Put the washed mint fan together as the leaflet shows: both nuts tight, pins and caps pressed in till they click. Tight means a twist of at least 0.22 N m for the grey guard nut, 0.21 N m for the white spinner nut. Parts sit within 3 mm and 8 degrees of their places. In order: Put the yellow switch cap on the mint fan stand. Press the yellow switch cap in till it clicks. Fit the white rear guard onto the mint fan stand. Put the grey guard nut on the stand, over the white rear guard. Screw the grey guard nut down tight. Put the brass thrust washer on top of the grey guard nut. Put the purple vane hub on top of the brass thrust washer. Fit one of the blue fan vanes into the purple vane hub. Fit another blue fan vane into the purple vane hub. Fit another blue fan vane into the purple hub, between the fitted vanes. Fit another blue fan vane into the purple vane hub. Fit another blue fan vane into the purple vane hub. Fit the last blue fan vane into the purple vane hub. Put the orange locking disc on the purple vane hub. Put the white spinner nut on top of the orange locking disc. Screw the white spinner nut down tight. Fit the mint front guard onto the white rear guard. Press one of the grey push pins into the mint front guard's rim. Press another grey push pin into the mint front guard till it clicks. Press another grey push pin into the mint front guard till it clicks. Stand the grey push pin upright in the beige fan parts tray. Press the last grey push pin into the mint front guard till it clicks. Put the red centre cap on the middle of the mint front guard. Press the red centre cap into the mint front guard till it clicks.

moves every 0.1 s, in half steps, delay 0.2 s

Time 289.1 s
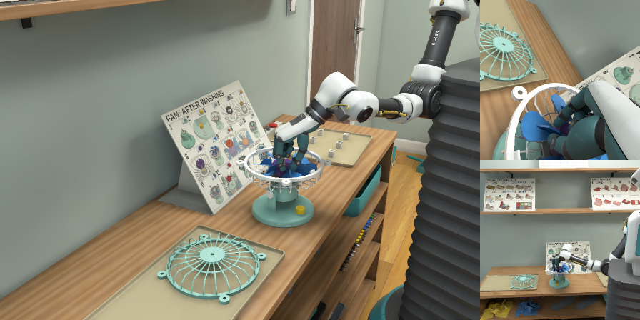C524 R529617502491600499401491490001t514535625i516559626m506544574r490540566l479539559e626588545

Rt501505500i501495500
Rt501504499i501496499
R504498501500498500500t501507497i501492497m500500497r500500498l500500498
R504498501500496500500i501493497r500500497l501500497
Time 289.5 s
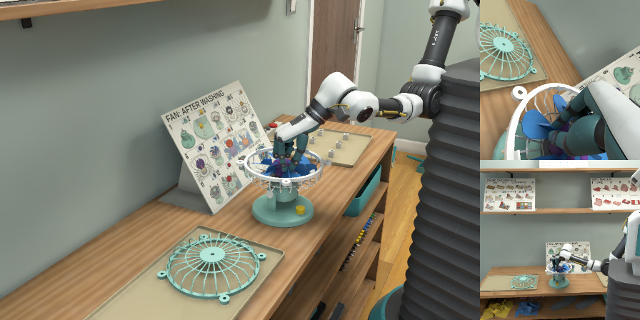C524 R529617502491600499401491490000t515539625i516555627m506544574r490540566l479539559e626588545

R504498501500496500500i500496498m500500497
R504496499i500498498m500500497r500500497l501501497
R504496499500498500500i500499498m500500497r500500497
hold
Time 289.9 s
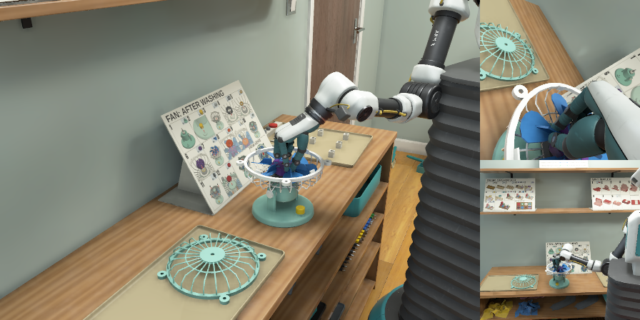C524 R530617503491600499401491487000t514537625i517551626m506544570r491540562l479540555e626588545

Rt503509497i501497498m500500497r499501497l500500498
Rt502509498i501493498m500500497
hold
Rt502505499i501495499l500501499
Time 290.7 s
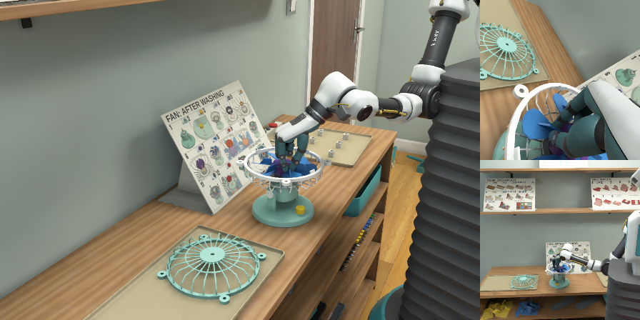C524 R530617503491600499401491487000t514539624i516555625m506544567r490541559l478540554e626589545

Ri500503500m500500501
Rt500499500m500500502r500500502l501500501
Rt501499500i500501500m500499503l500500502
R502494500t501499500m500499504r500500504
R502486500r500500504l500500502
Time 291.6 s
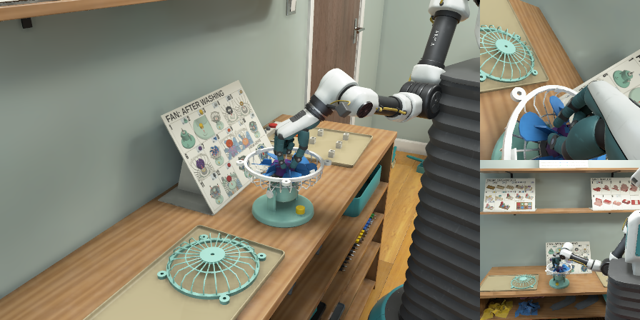C524 R530613503491600499401491487001t515535624i516559626m506543573r490540565l478540558e625588545

R502464498r500500501l501500501
R502476500
Rl501499501
hold
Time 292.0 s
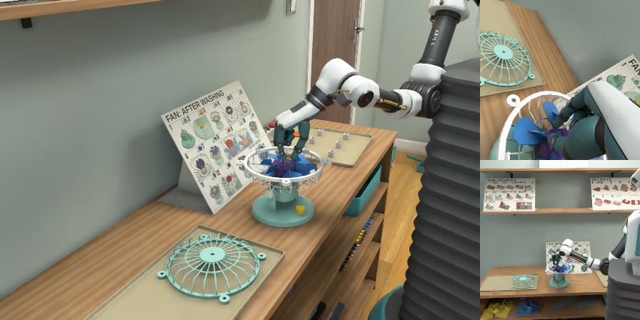C524 R530608503491600499401491487002t515535624i516559626m506544574r490540566l479540559e624587544

hold
Rt500499500i500501500
Rt500492502i499510502
Rt499478503i498525503
Rt500464501i499537500
Rt501463497i501534496
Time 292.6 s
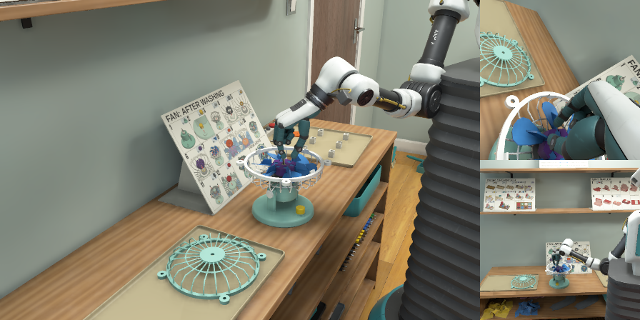C524 R530608503491600499401491487010t515530625i515566627m506544575r490540566l479539559e624587544

Rt501475496
hold
hold
hold
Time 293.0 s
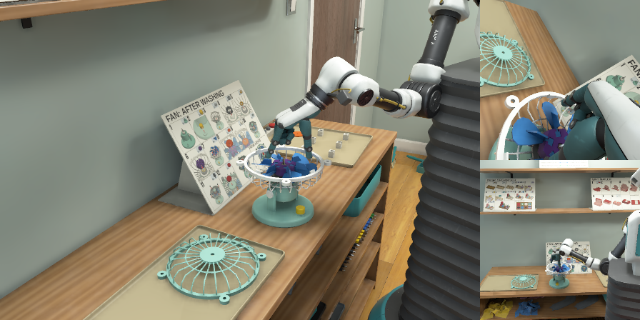C524 R530608503491600499401491487070t515489623i516603625m506544575r490540566l479539559e624587544

hold
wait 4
R506498523t499510501i499495501
R510502553t500516500i499488501
R514506586500502498500t500514498i500489500
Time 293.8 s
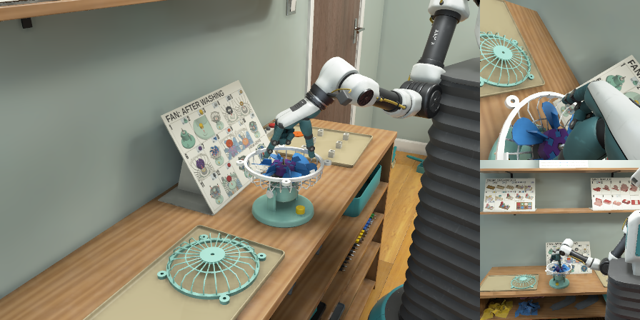C524 R530609506491600499401491487062t515494624i515599626m506544575r490540566l479539559e624588545

R516508607t500511493i500493498
R516508619500502498500i500492488
R517510621500504498500t500503495i500495492
R517512621501514496500t500502495i500497493
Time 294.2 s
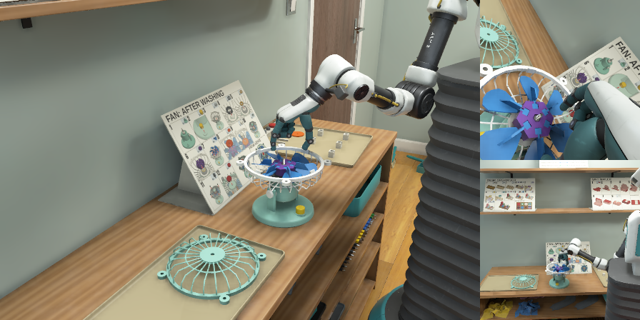C524 R533611528492600499401492488040t515509618i515584619m506544575r490540566l479539559e626593566

R519516624501524496500t500504497i500499501m500500499
R517520623500536498500t500508497i500494501m500500497r500500498l500500498
R517522623500546498500t500500499i500500498m500499500r500499500l500500501
R517524623500552498500m500500501r500500501l500500501
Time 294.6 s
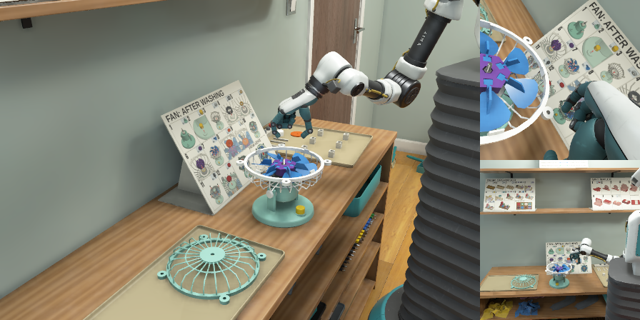C524 R537615552494600500400494504034t515513614i515581618m506544573r490540566l479539559e627590596

R519526624500556498500r500500501
R519530626500562498500i500501499
R517530625500566500500
R515530625500566500500
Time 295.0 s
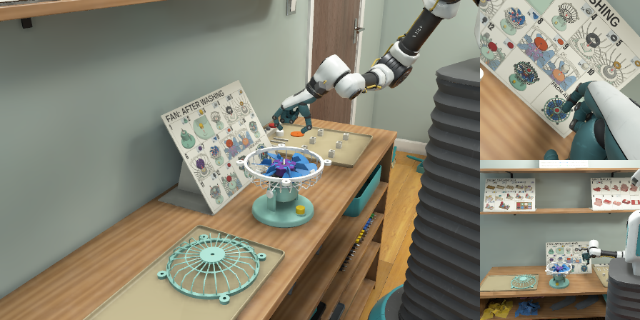C524 R541621578496600501410496543037t515511613i515583614m506544574r490540566l479539560e628579619

R517530625500566498500
R517528625500566498500
R517528623500566498500
R517528625500566498500
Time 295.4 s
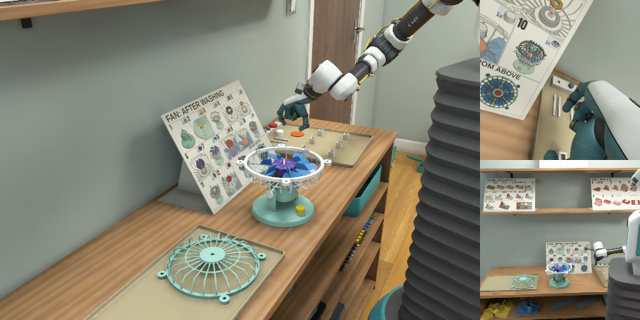C524 R545628608498600503444497583037t515511613i515583614m506544574r490540566l479539560e623563633

R517526625500566500500
R517524625498562500500
R519522624498558500500
R519518614498552500500
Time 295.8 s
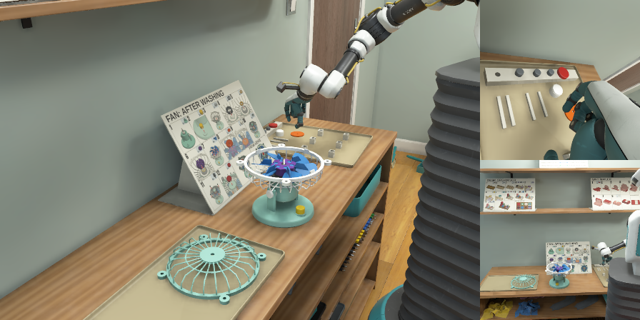C524 R549635635499600502487498599037t515511613i515583614m506544574r490540566l479539560e616547640

R517514601498546500500
R514510578498536500500
R512506555498526500500
R507502528500514500500
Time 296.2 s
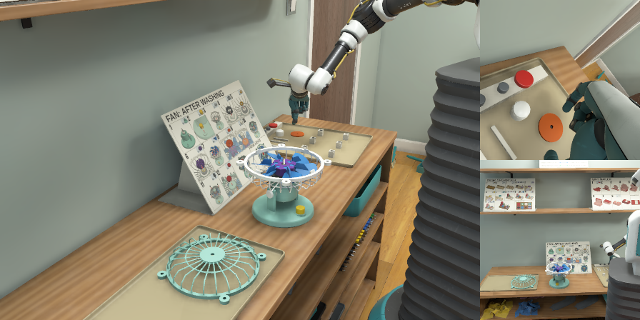C524 R552639654500600500517500598037t515511613i515583614m506544574r490540566l479539560e613542641

hold
hold
hold
hold
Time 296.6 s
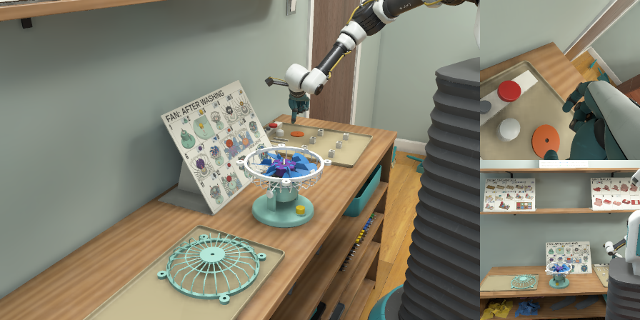C524 R552639657499600500521500598037t515511613i515583614m506544574r490540566l479539560e613543641

hold
R501492496
hold
hold
hold
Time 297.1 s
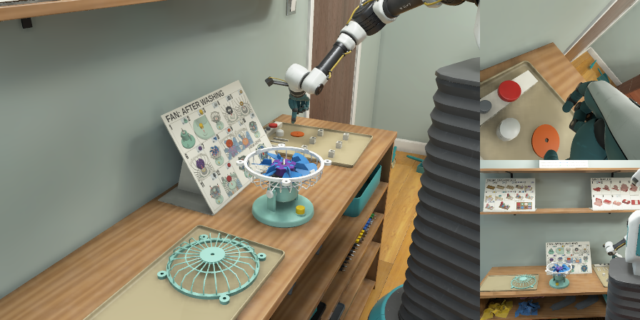C524 R552639657499600500521500598037t515511613i515583614m506544574r490540566l479539560e613542641

R515500497
R527506495500500498500
R523516496
R511524498
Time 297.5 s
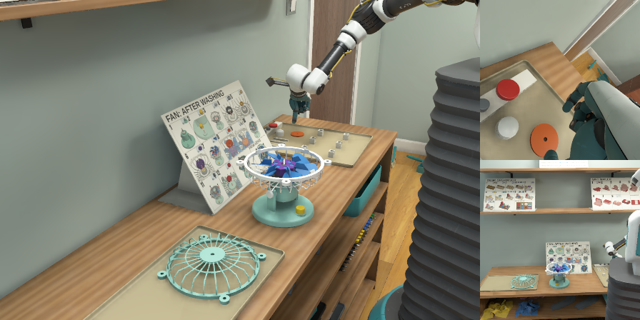C524 R555641656500600500521500598037t515511613i515583614m506544574r490540566l479539560e614541642

R502530498
R500530498
R501530496
R503530496
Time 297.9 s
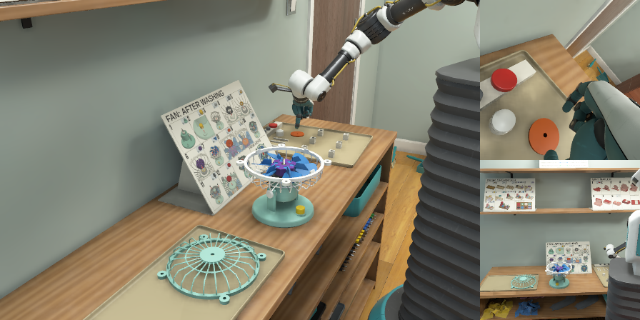C524 R556647657501600500521500598037t515511613i515583614m506544574r490540566l479539560e619553638

R503530496
R500526498
R500516498
hold
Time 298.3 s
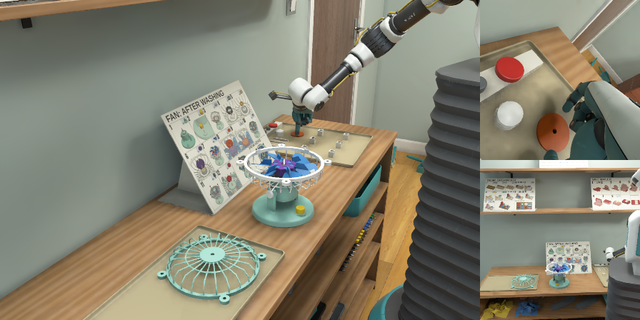C524 R556654656501600500521500598038t515511613i515583614m506544574r490540566l479539560e621563633

hold
Rt501504496i501495494
R502504498t501505494
R502502498i501495495
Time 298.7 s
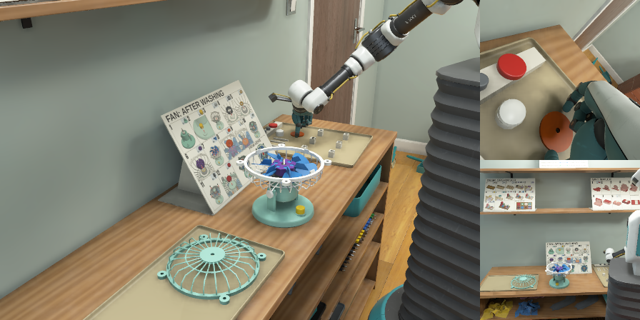C524 R556654656500600500521500598036t515512612i515581612m506544574r490540566l479539560e621564632

R501498496t500503497i500496498
R501496496t500499500i500495500
R501498496t500501500i500499500
Rt500504499i500497499m500500499r500500498l500500499
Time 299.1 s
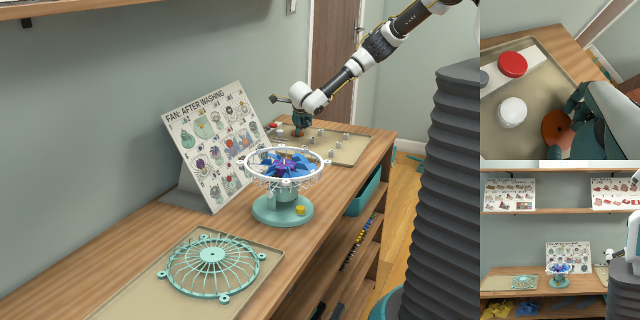C524 R556655656500600500521500598030t516515607i516576608m506544574r490540566l479539560e621565631

R500500498t500506499i501496498m500500497r500500497l501500497
R500502498r500500497
Ri501494499m500500497r500500497l501501497
R502502500m500500497r500500497
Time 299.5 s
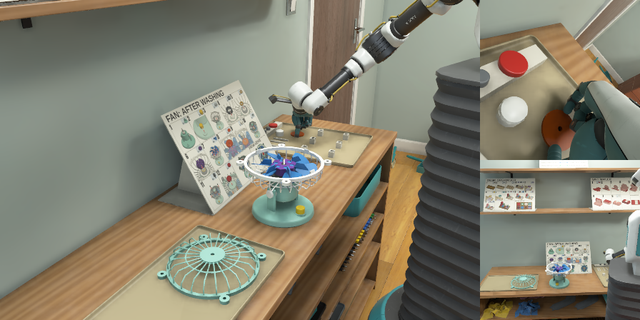C524 R556655656500600500521500598029t516517607i516577607m506544571r490540563l479539557e621565631

R502504500m500500497r500500497l500500498
Rm500500497r500500497l500500498
hold
Rm500500497r500501497l500501498
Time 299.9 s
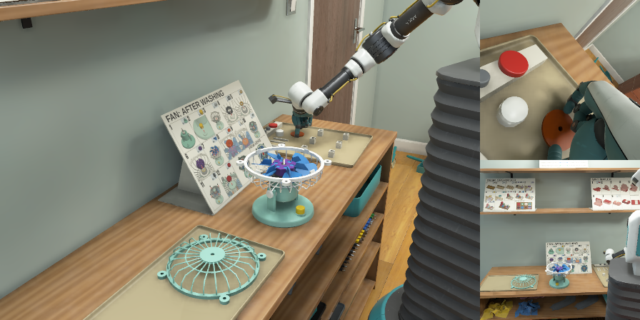C524 R556655656500600500521500598029t516517607i516577608m506544568r490540560l479540554e621565630

hold
Rm500500497l500501498
Rr499501499
hold
Rm500501499r500501499l500501499
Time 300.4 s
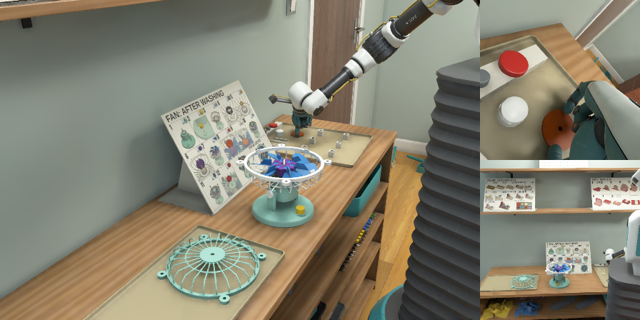C524 R556655656500600500521500598030t516517607i516577607m506545563r490542556l478542551e621565630

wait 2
R502498498r499502499
R502490498
R502486498
R500480498
R501478496500498500500
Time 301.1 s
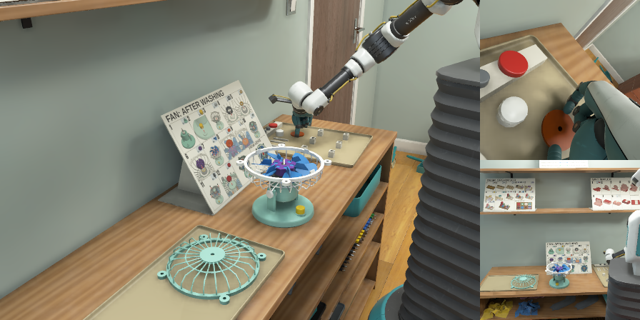C524 R556655656500600500521500598030t516517607i516577608m506545563r490543556l478542551e621564632

R501478496
R502480498
R500476500
R500470498
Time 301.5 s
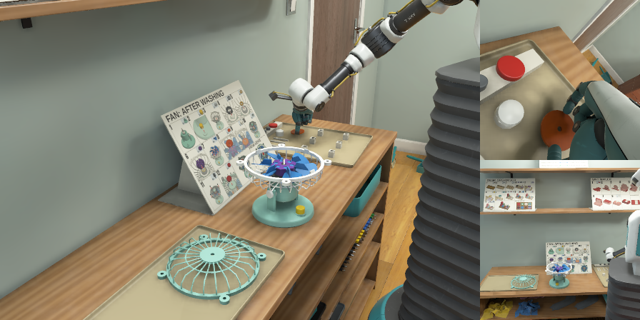C524 R556651656500600500520500598030t516516607i516577608m506545563r489543556l478542551e621560635

R498464498
R500474498
hold
hold
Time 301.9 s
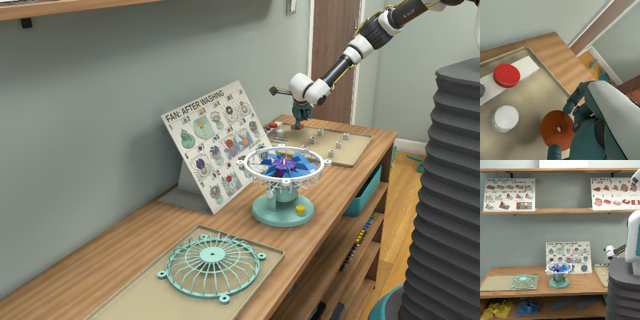C524 R556646656500600500520500598030t516516607i516577608m506545563r489543556l478542551e619552639

hold
R496490477500494500500
R493482454500488500500
R487474430502480502500
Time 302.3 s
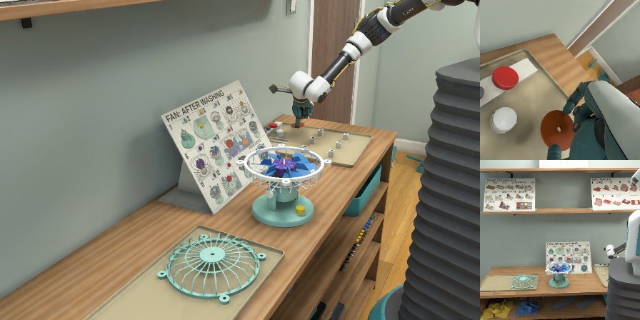C524 R555645653500600499518500598030t516516607i516577608m506545563r489543556l478542551e619551639

R484470413502476502500
R481468399500472502500
R480466392500470502500
R479466388500468502500
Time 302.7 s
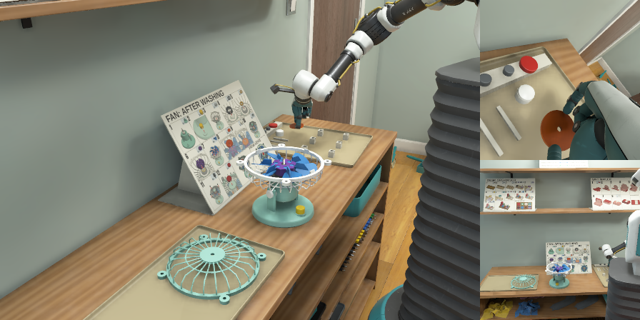C524 R552639635499600500500500600030t516516607i516577608m506545563r489543556l478542551e619552639

R479466388500468502500
R478464392500470502500
R478464392498472502500
R478462390498474502500
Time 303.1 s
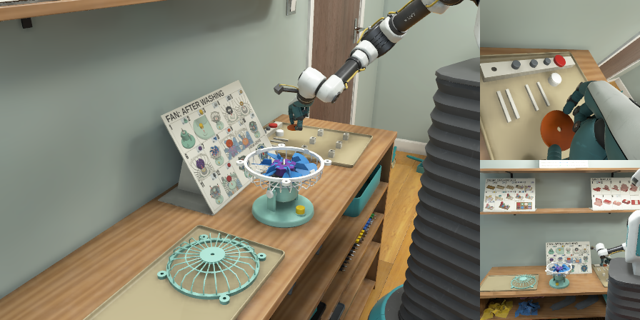C524 R547632613497600499478500597030t516516607i516577608m506545563r489543556l478542551e621565631

R478460392500476502500
R478458392500478502500
R478458392500480502500
R480456392500482502500
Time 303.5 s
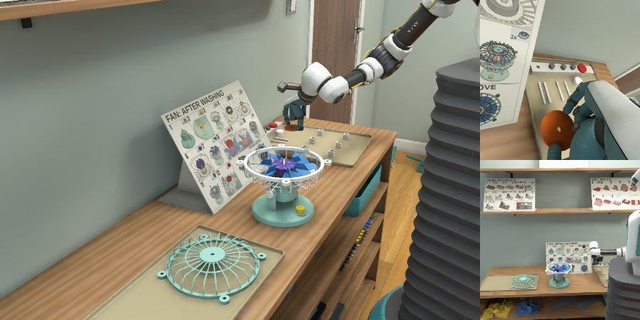C524 R542625593497600498463501593030t516516607i516577608m506545563r489543556l478542551e622580614

R480456394498484502500
R480456394498484502500
R480460394500484502500
R480466390500486502500
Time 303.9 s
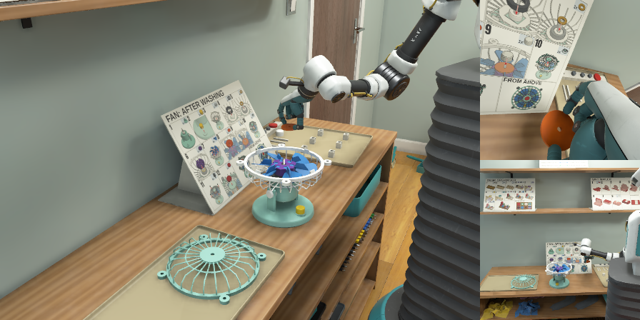C524 R538616571496600497452501588030t516516607i516577608m506545563r489543556l478542551e619589590

R481470388497486504500
R483476387497486504500
R485484389498488502500
R485490387498488502500
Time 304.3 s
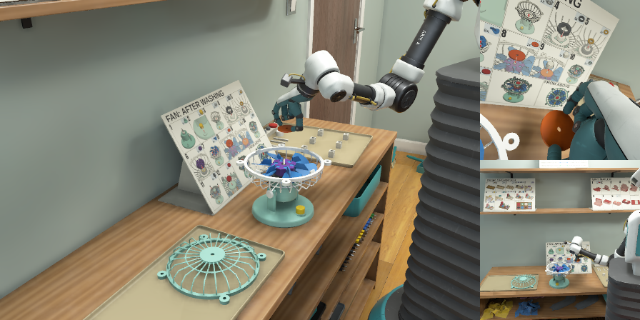C524 R532610545495600495442501582030t516516607i516577608m506545563r489543556l478542551e617590565

R487496388500488502500
R490502394497490504500
R490504404497492504500
R492506425497494504500
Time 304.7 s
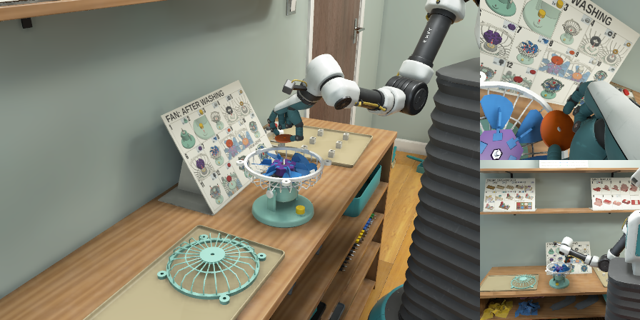C524 R529610525495600494436501577030t516516607i516577608m506545563r489543556l478542551e616584545

R496508444498494502500
R500514469498496502500
R503518486
R502514498498500502500
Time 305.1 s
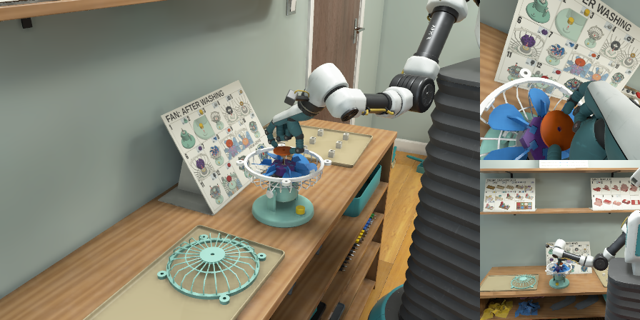C524 R527613512494600493433501575030t516516607i516577608m506545563r489543556l478542551e616581537

hold
hold
hold
hold
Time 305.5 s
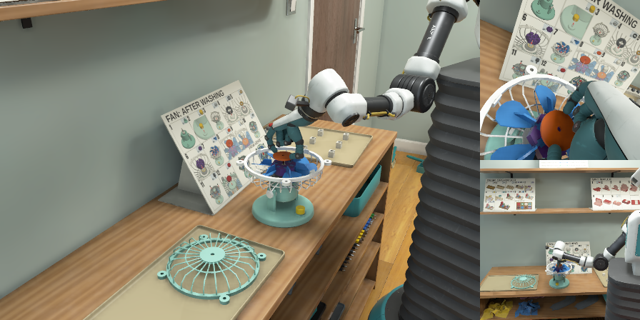C524 R527615512493599492433502575030t516516607i516577608m506545563r489543556l478542551e616581537

hold
R504498501
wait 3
R504498501502500502500
R506500501
R506502501
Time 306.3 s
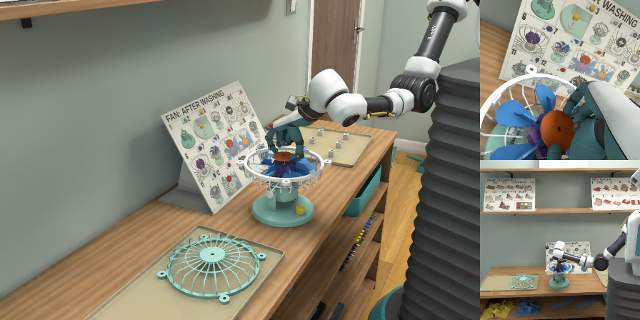C524 R528615512493599492433501575030t516516607i516577608m506545563r489543556l478542551e616581538

R504502501
R502504500
R502504498
hold
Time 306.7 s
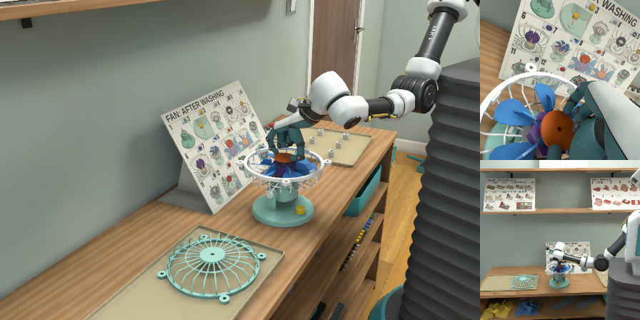C524 R528616512492599492433501575030t516516607i516577608m506545563r489543556l478542551e617582538

hold
hold
R504500501
R504504501
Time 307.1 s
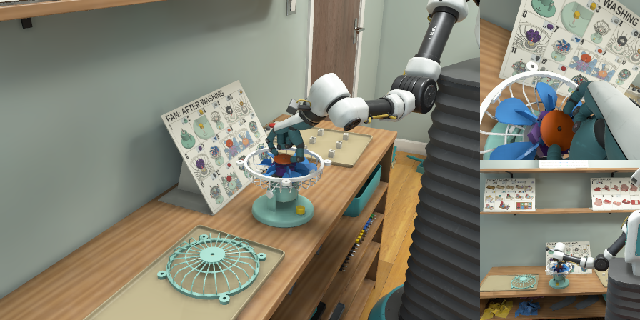C524 R528617512492599492433501575030t516516607i516577608m506545563r489543556l478542551e617582538

R504508501
R502508500
hold
hold
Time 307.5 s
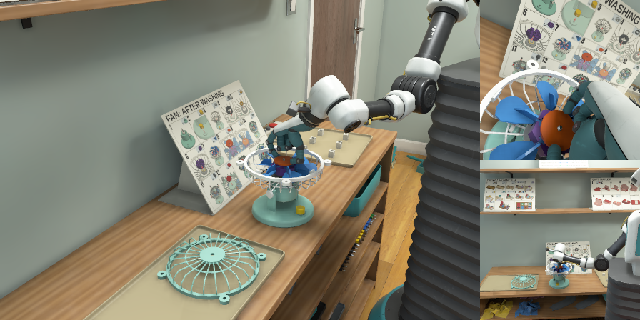C524 R528619512493599493433501575030t516516607i516577608m506545563r489543556l478542551e617582538

hold
R504494499t500502499i500497499
R504492499t499500500i500499500
R502490500t500498500i500502500
R502488500t499495503i499504504
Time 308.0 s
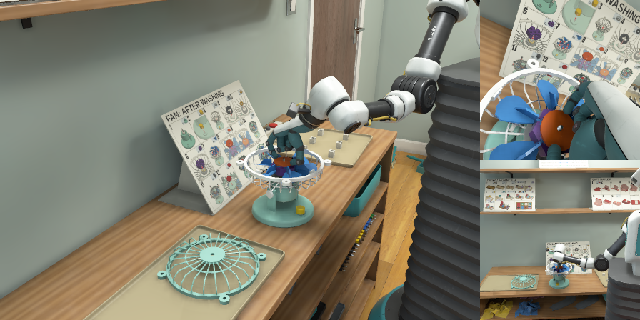C524 R528619512492599493433501575030t516516607i516577608m506545563r489543556l478542551e617582538

R502488500t499495504i499505504m500499502r500499501l500499501
R504490499t499497503m500499505r500499502l501497503
R502490498t500500501i500500501m500498507r500498506l501497504
R502488498m500499507r500499504l501499505
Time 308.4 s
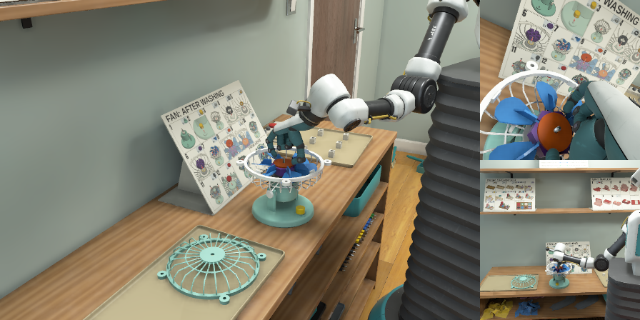C524 R528617512492599492433501575037t515511611i515582612m506544567r490542557l478540553e617582538

R502484500m500500506r501497504l500500503
R504478501r500499505l500500502
R502460500l500500502
R502448498r500501503
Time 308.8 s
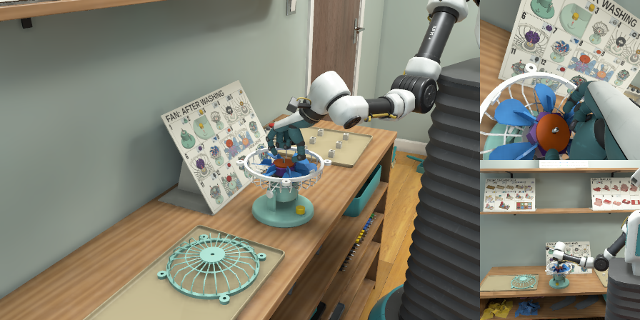C524 R528615512492599493433501575035t515512611i515581612m506543573r490539563l478539557e617582538

R502462498l501500502
hold
hold
R502496500
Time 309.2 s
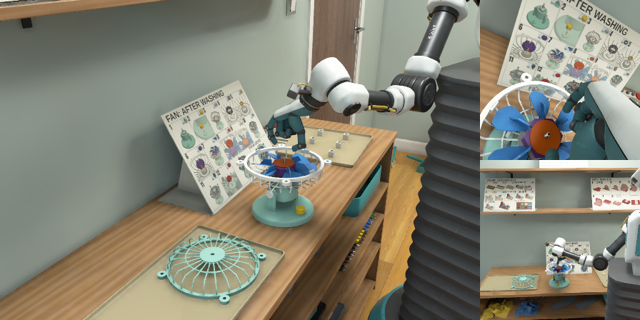C524 R528608512492599492433501575035t515512611i515581612m506543574r490540566l479539559e616581536

hold
Rt500498503i500503504m500500505
Rt501492509i502511510m499505522
Rt501484512i505519511m498528543
Rt501481508i507516507m499551542
Rt499485503i506511502m500553525
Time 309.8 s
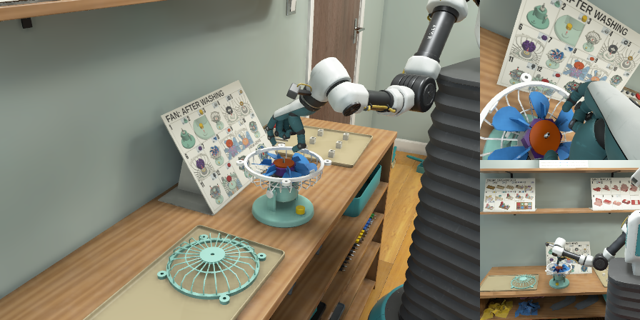C524 R528608512492599492433501575055t516503621i517595623m505550601r490540566l479539559e616580536

Rt500493500m502532506
Rt499497499m502516500
hold
hold
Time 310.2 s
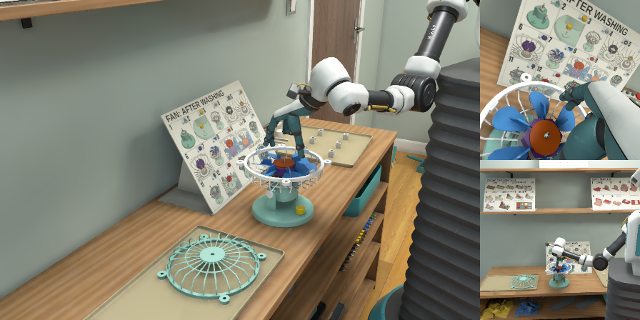C524 R528608512492599492433501575096t516489623i523604625m506603625r490540566l479539559e616581536

hold
hold
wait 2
R508494524502502500500t500518502i501489500m500488500
R513490551502506500500
